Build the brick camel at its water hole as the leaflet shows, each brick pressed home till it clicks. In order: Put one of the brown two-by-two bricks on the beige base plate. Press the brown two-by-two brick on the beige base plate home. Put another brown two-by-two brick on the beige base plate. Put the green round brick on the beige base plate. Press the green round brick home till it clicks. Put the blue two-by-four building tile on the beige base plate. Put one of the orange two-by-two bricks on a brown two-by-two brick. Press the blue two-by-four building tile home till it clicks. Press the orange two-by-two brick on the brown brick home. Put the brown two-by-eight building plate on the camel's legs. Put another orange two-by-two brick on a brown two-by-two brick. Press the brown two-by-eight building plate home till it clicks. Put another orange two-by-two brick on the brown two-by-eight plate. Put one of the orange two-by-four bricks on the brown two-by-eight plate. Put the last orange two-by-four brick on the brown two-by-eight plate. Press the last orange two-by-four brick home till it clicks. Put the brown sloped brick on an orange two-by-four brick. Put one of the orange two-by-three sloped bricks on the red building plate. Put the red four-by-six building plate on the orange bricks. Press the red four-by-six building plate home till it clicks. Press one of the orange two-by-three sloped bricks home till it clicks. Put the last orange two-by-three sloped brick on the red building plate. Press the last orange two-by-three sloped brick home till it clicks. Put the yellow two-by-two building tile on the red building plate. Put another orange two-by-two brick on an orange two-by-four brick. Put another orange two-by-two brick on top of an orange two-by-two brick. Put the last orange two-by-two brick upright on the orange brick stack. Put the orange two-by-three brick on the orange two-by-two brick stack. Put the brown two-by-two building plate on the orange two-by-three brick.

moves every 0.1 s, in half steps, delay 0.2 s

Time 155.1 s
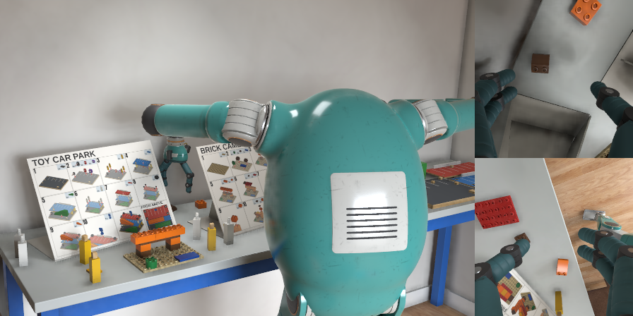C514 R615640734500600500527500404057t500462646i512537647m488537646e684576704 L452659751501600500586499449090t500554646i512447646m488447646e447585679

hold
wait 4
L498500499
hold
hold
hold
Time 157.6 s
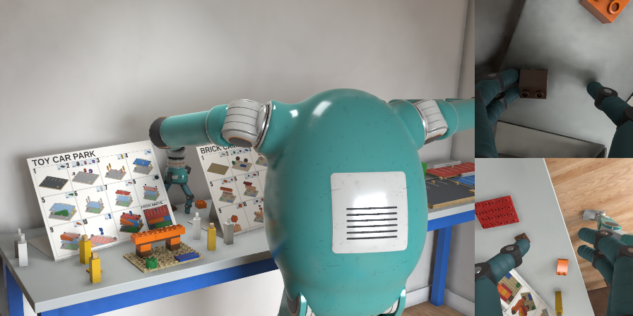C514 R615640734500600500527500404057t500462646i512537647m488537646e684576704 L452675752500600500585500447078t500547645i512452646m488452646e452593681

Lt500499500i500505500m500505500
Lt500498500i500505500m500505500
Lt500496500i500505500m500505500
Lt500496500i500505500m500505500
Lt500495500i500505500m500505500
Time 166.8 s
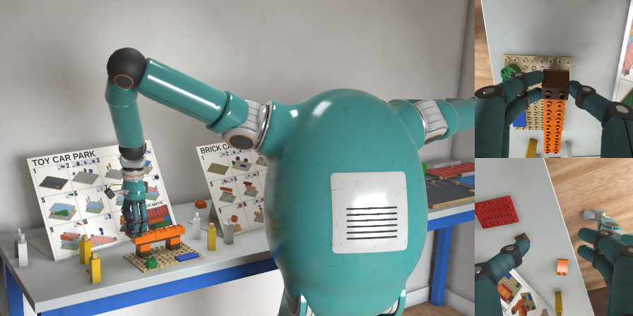C514 R615640734500600500527500404057t500462646i512537647m488537646e684576704 L434656648500600499442501582026t500524645i512480646m488481646e440539603

hold
L500504503497500500500
L502506501496500502500
L501508498495500503500
L501508498493500505500
L501506498
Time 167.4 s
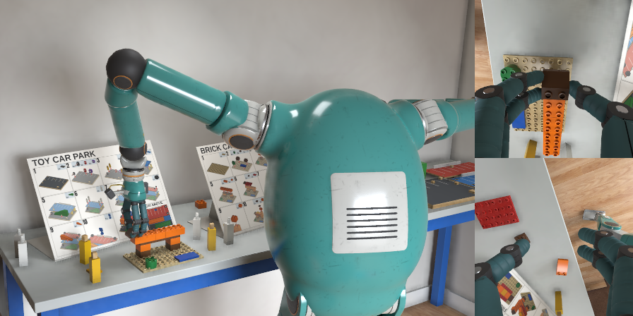C514 R615640734500600500527500404057t500462646i512537647m488537646e684576704 L434657648499600496442502582026t500524645i512481646m488481646e439540604

hold
hold
L501502498503500497500t500491497i500507498m500507498
L498500499508500494500t500499500i500501500m500501500
Lt500501500i500498500m500499500
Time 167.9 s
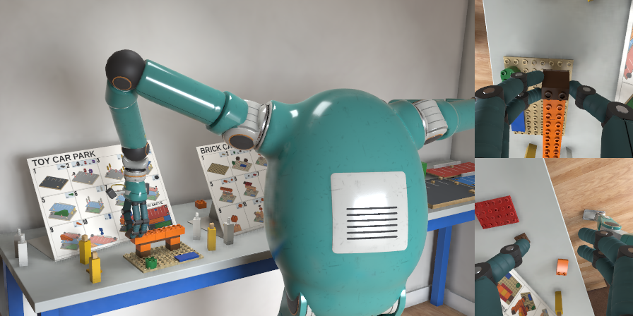C514 R615640734500600500527500404057t500462646i512537647m488537646e684576704 L434657648499600496442502582027t500524645i512480646m488481646e438540604

L500498500t500503500i500497500m500497500
L502484501t500503500i500496500m500496500
L506468505t500508500i500491500m500490500
L530466520t500512500i500486500m500486500
L555474540t500509500m500488500
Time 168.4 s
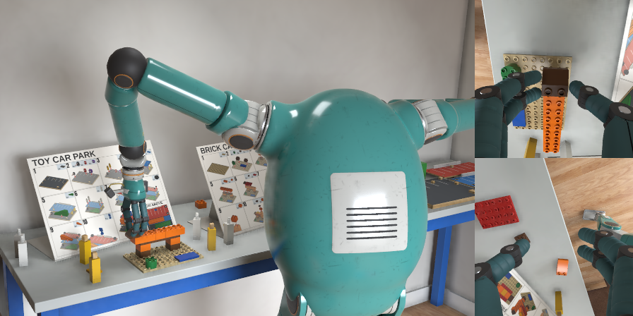C514 R615640734500600500527500404057t500462646i512537647m488537646e684576704 L434653649500600498442501582036t500529646i512475647m488475647e440538602

L569486552i500492500
L572492554
L572494554m500498500
L571494553
L571494553
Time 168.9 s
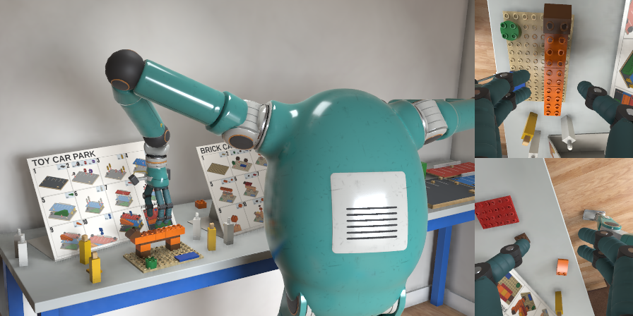C514 R615640734500600500527500404057t500462646i512537647m488537646e684576704 L454649663500600498442501582057t500538646i512464647m488464646e436542608

L573494553501500498500
L573494553
L576496550
L576496547e489548586
L578496544
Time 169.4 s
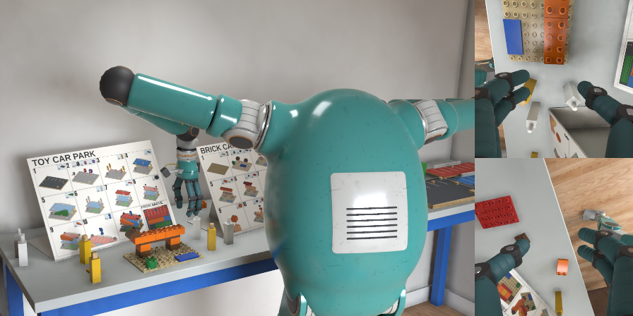C514 R615640734500600500527500404057t500462646i512537647m488537646e684576704 L472647676500600498442501582057t500538646i512463647m488463646e430555626

L581496541
L583500535
L583498532
L583498529
L584498528
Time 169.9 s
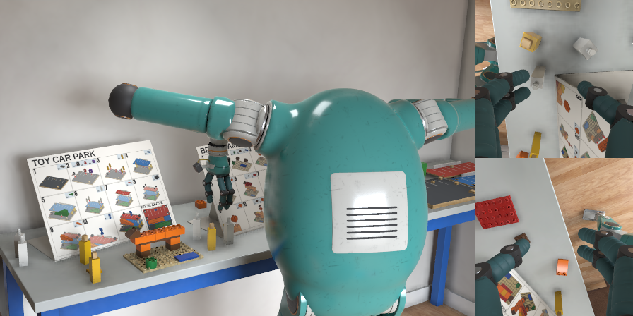C514 R615640734500600500527500404057t500462646i512537647m488537646e684576704 L497647688500600498443501582057t500538646i512463647m488463646e432568652

L587500528e547534596
L587500528e555528592
L584498528500504500500e562526585
L584498528501510498500e567522579
L586500526501514498500e572518573
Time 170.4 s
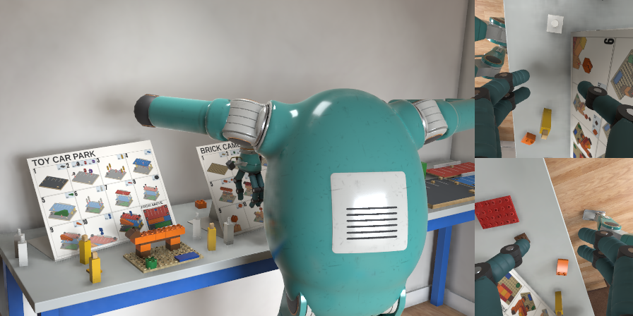C514 R615640734500600500527500404057t500462646i512537647m488537646e684576704 L518646695500600498443501582057t500538646i512463647m488463646e446578678

L584504528500518500500
L586504529502520501500
L584512528502522501500
L582516531501524498500
L579520531501524498500
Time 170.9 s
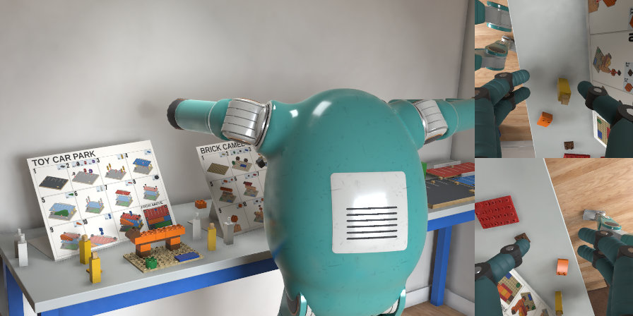C514 R615640734500600500527500404057t500462646i512537647m488537646e684576704 L544648703499600499461501592057t500538646i512463647m488463646e468583696

L579526531501522498500
L579532531501522498500
L576534531503522500500
L573534531502520501500
L570534529500516500500
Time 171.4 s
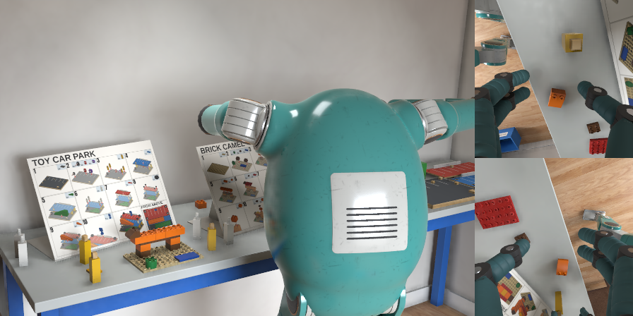C514 R615640734500600500527500404057t500462646i512537647m488537646e684576704 L565656712499600500481500598057t500538646i512463647m488463646e490588704

L557526523501512498500
L538518517501508498500
L519510509
L506504502
hold
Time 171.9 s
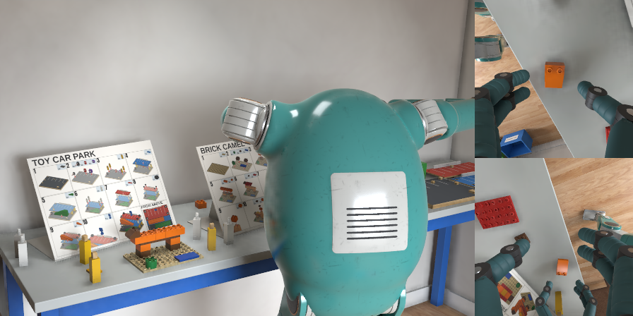C514 R615640734500600500527500404057t500462646i512537647m488537646e684576704 L576662717499600500489500599057t500538646i512463647m488463646e504592705

hold
L500514500t500495500i500505500m500505500
L500530500501498498500
L498544499t500495500i500505500m500505500
L499546502t500495500i500505500m500505500
L500540500t500495500i500505500m500505500
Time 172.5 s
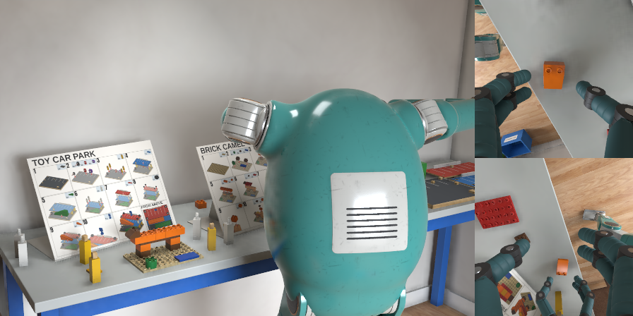C514 R615640734500600500527500404057t500462646i512537647m488537646e684576704 L576666717500600500488500599050t500534646i512467647m488467647e504595705

L500528500t500495500i500505500m500505500
L500514500t500494500i500506500m500505500
Lt500494500i500506500m500505500
Lt500494500i500505500m500505500
Lt500494500i500506500m500505500
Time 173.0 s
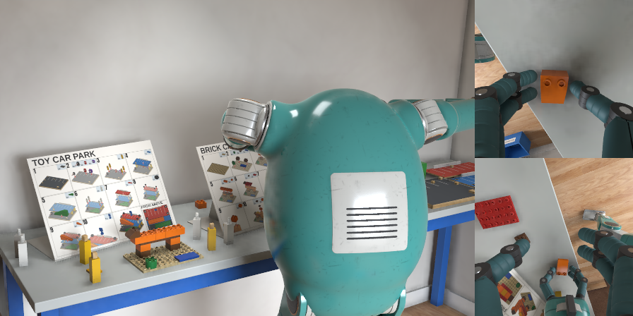C514 R615640734500600500527500404057t500462646i512537647m488537646e684576704 L576674717500600500488500599035t500526646i512474647m488474647e505599704

Lt500497500i500506500m500505500
Lt500498499i500502499m500501499
Lt500494498i500504498m500503499
Lt500493497
Lt500493498i500505499m500504499
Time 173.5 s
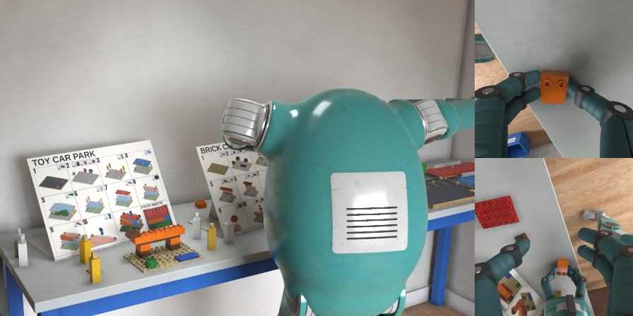C514 R615640734500600500527500404057t500462646i512537647m488537646e684576704 L576674717500600500488500599028t500523646i512478647m488477646e504599704

hold
Ri500501500
Rt500494501i500506501m500506502
Rt500486503i500516503m500515503
Rt500470501i500529501m500527502
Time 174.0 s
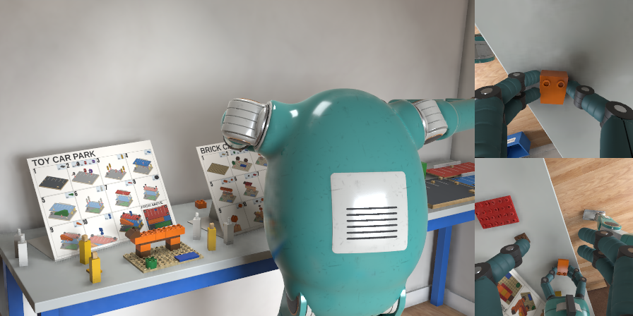C514 R615640734500600500527500404059t500461646i512538647m488538647e684576704 L576674717500600500488500599028t500522645i512477647m488477647e504599704

Rt500470499i500529499m500527499
Rt500480498i500519498m500519498
Rt500490498i500511498m500513498
Rt500494498
Ri500503499m500504499
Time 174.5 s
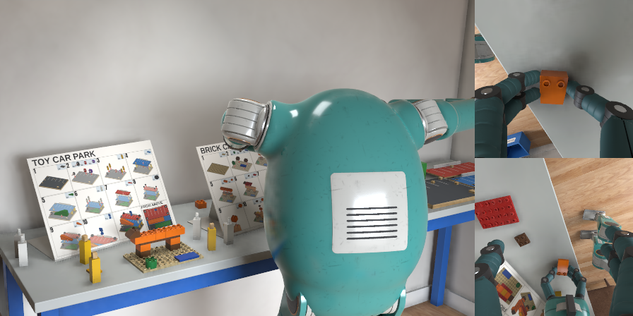C514 R615640734500600500527500404126t500427646i512572647m488572647e684576704 L576674717500600500488500599028t500522645i512477647m488477647e504599704

R503500500t500503499i500497499m500496499 L500498500
R515502495500504500500t500512500i500489500m500489500 L500482500
R530504486500510500500t500513500i500489500m500489500 L500462500
R554506478500518500500t500511500i500489500m500489500 L500436500e494458510
R573508471500526500500t500507500i500490500m500489500 L500414500
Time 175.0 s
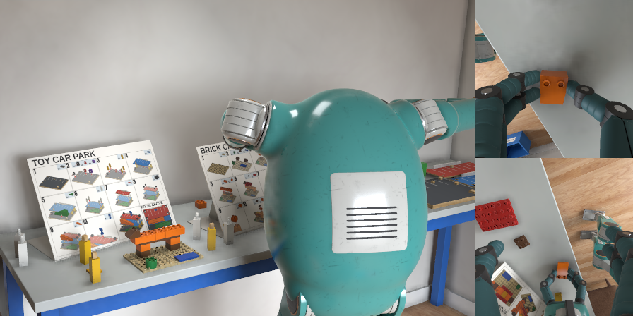C514 R620641732500600500522500402109t500437646i512562647m488562647e686575701 L576668717500600500488500599028t500522645i512477647m488477647e504596704

R585508465500536500500t500506500i500490500m500490500 L501404498
R591510462500542500500t500505500i500490500m500489500 L501408498497500500500
R594510462500544500500t500506499i500490499m500489499 L500426500
R594510462500546500500t500507499i500489496m500489495 L500452500
R595508463498550499500t500508500i500489492m500489490 L500476500
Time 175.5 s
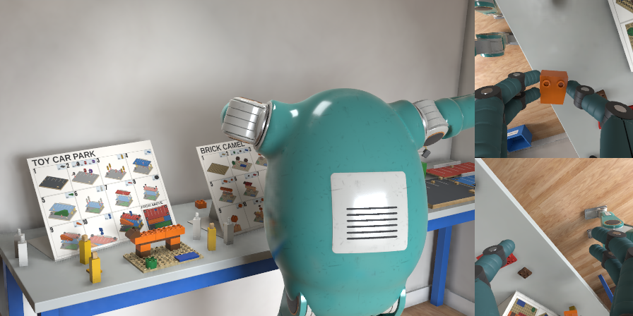C514 R642643723500600501489501401086t500445646i512549647m488548647e699560680 L576647717500600500488500599028t500522645i512477647m488477647e502583707

R594508462498552499500t500508499i500487485m500487485
R594508462500552500500t500509496i500488487m500490488
R595508463500550500500t500509492i500496493m500497493
R595506463500550500500t500509489i500497497m500498498
R594506465500548500500t500511490i500501499m500501499e487462457
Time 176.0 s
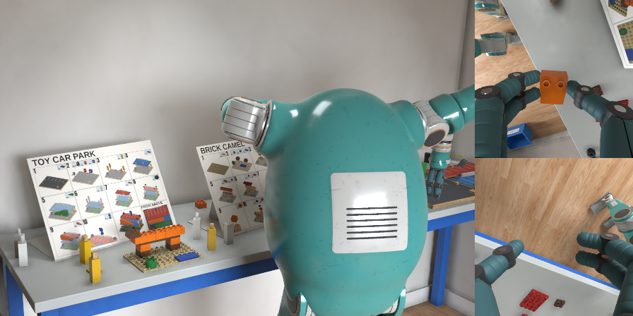C514 R671646712500600500440500420054t500460640i512531632m488531631e698541661 L576644717500600500488500599028t500522645i512477647m488477647e502581707

R592508463500544500500t500508498i500497498m500497499
R589514464498542499500t500497502i500499500m500499500
R576534470498538499500t500499498i500499500m500499500
R555552479500530500500t500501494
R530552486500522500500t500504495
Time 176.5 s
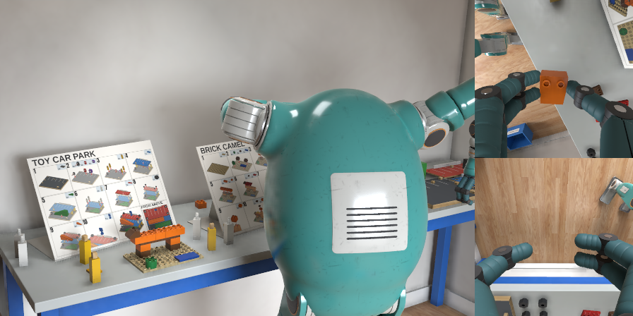C514 R694652702500600500414500450047t500466634i512530631m488530630e696535654 L576644717500600500488500599028t500522645i512477647m488477647e502581707

R511540496500514500500t500504499i500496499m500495499
R501522498t500501499i500500501m500499500
Ri500501500
Rt500500499i500502500
Ri500501500m500502501
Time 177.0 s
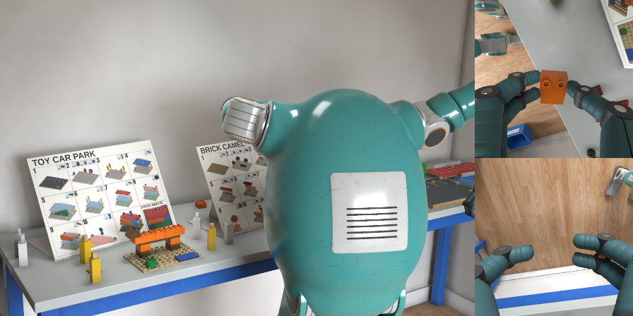C514 R697659701500600500410500457042t500469629i512529631m488528630e698539658 L576644717500600500488500599028t500522645i512477647m488477647e502581707

Rm500501500 B500500501
Rm500501500 B500500506
B500500516
B500501528
B500501539
R499500502 B500501549
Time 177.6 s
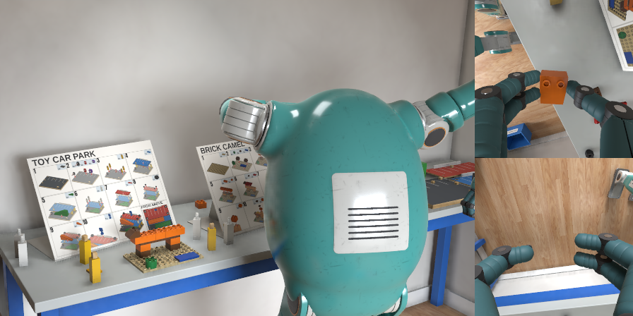C514 R693659707500600500412500453043t500470629i512530631m488529631e696539664 L572644717500600500484500599028t500522645i512477647m488477647e498581704

B500500557
B499500564
B499501570
B500501574
B500501576
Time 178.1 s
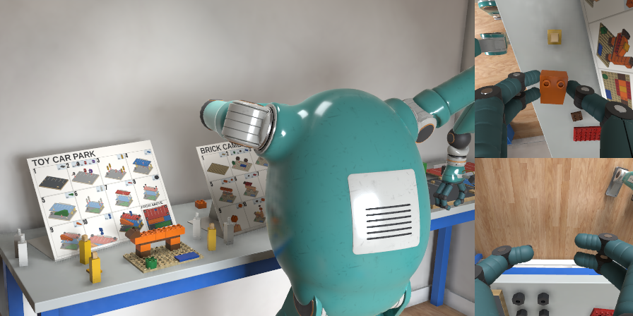C514 R674659730500600500423500436043t500470629i512530631m488530631e684539691 L553644716500600500465500594028t500522645i512477647m488477647e482581686

B500501577
B500501575
B500501572
B499501566
B499501560
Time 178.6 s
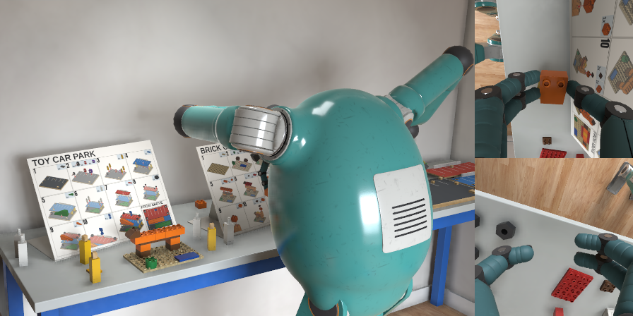C514 R639659755500600500444500417043t500470629i512530631m488530631e659539721 L527644707500600500439500579028t500522645i512477647m488477647e467581658

B500500552
B500500542
B500500532
B500500521
B500500509
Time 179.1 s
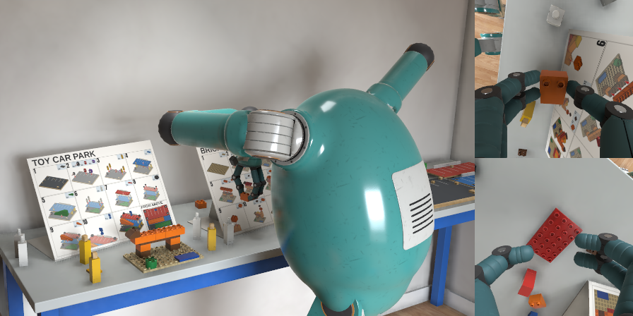C514 R611659766500600500462500407043t500470629i512530631m488530631e640539735 L511644697500600500425500566028t500522645i512477647m488477647e463581638

hold
hold
R503516500 B500500500
R504534498
R507554498
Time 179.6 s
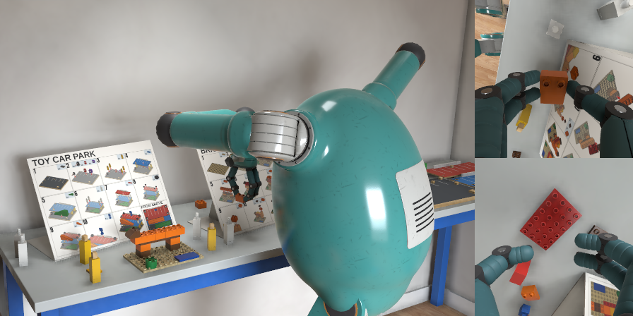C514 R607660767500600500465500406043t500470629i512530631m488530631e638540737 L509644695500600500423500564028t500522645i512477647m488477647e463581637

R508564499
R506558500501502498500
R501544498 Lt500495499i500506498m500505499
R500530500500500500500
R500520500
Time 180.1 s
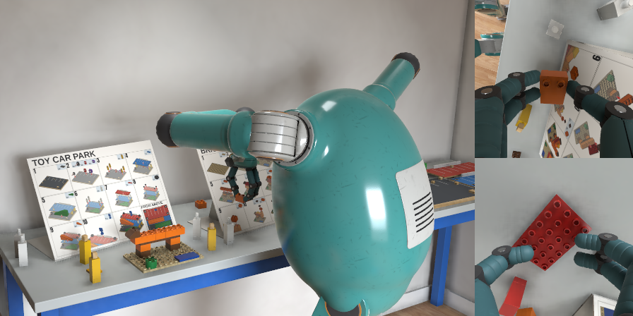C514 R608675767500600500464500407043t500470629i512530631m488530631e635550744 L509644695500600500423500564028t500522646i512478647m488477647e463581637

R500510500
hold
Rt500499501
hold
Rt500504501i500496500m500496500
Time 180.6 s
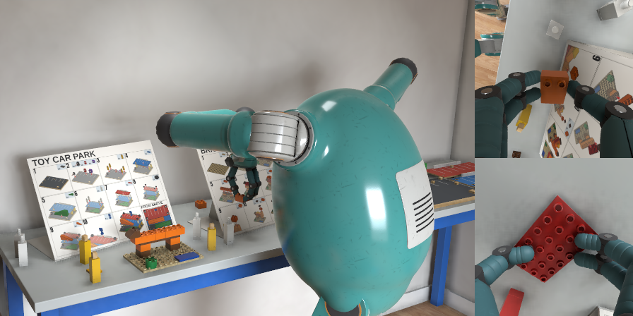C514 R609677767500600500464500407042t500470628i512530631m488530631e635552745 L509644695500600500423500564028t500523646i512478647m488478646e463581637

Rt500505501i500495500m500495500
R498502499i500495500m500495500
Rt500498501i500499500m500499500
Rt500500499i500499499m500499499
R500502500t500502499i500498499m500498499
hold
Rt500503500i500497500m500497500
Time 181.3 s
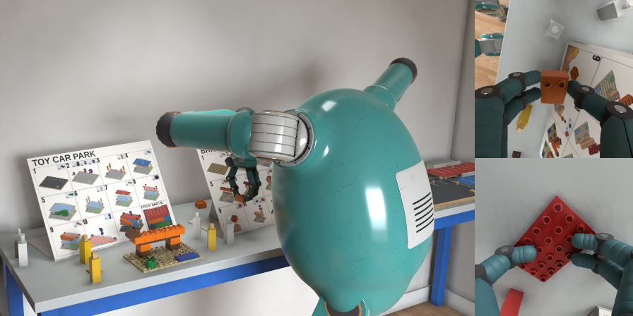C514 R608677767500600500464500407037t500472629i512526630m488526630e635552745 L509644695500600500423500564028t500523646i512478647m488478646e463581637

hold
R500500500t500503499 L498498499
R500494500i500497499m500497499 L489492491
R500486500 L476486479
R498478499 L453486462
R498470499 L434488445
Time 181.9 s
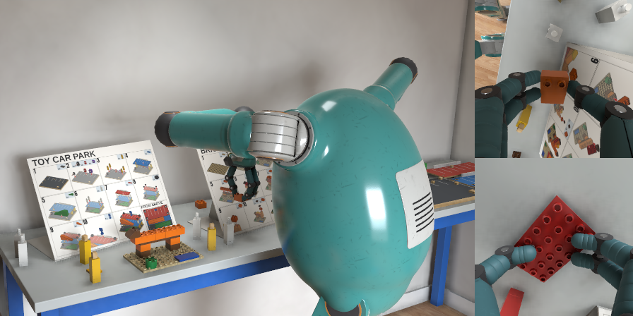C514 R609676767500600500464500407036t500472629i512526631m488526631e635551744 L507642693500600500423500564028t500523646i512478647m488478646e460580634

R497450497500504500500 L423492436
R491428495500508500500 L420496431
R478412486500510500500 L418498429
R464408477500512500500 L418498429
R448416466500516500500 L417500431
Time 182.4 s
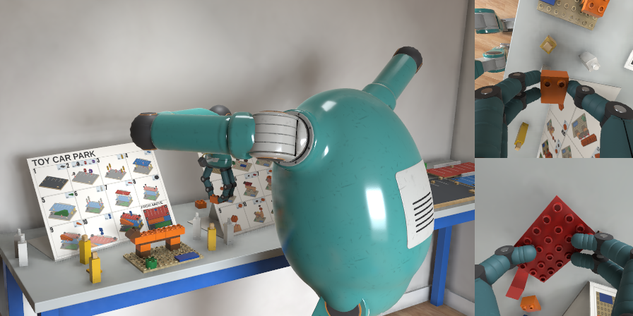C514 R606659765500600500459500409036t500472629i512526631m488526631e637539737 L486640676500600500423500564028t500523646i512478647m488478646e447578612

R433432455498518499500 L417500431
R423450449498518499500 L417500431
R415466445499518502500 L418500432
R412482443499518502500e494530529 L418500432
R409492440500520500500e488552548 L417500431499500502500
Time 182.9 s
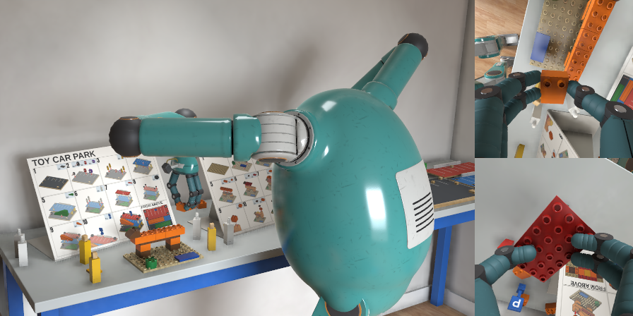C514 R587642753500600500445500416036t500472629i512526631m488526631e638532732 L463640656501600500423500564028t500523646i512478647m488478646e442576585

R408496442500522500500 L417500431
R409500443500522500500 L417502431
R408502442500522500500 L417500431
R409502440499524502500 L418500432e515478439
R409500440499524502500 L423500433
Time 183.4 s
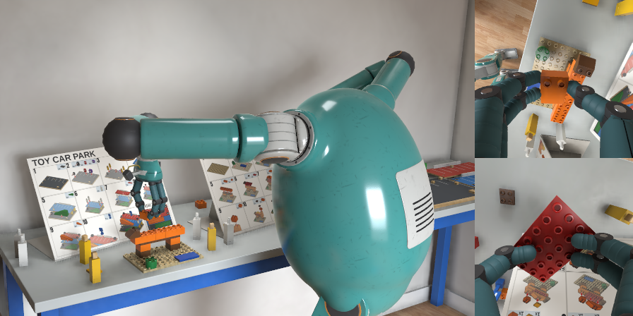C514 R562641736500600501430501429036t500472629i512526631m488526631e630553748 L441640637500600500423500564028t500523646i512478647m488478646e445572563

R408500442500524500500e394606549 L429498439
R408500442500524500500e378594535 L445500453
R408502439500524500500e372580519 L462500470
R408502439500524500500 L482502484
R408498442500524500500
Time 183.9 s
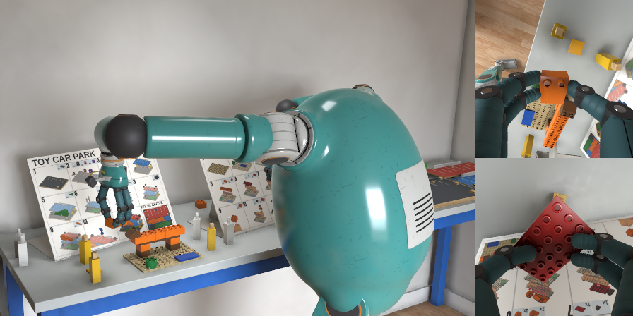C514 R537641720500600500416500446036t500472629i512526631m488526631e600581760 L424640623500600500423500564028t500523646i512478647m488478646e448568553

R409502440500524500500
R409500440499524502500
R409500440499522502500
R409502440500522503500
R408500439502522501500
